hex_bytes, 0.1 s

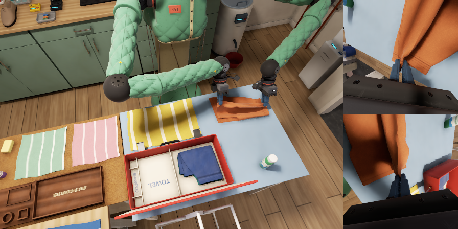R 239 912 581, 10 88 -45, 20 -47 -86, 4. L 499 957 594, 10 88 -46, -20 47 86, 8. Base. Camera 1836, -3 87 49, 100 3 0

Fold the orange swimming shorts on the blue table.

80088E7F382E7FE7FEFFF8037BE7FE7D2804802F06800800800
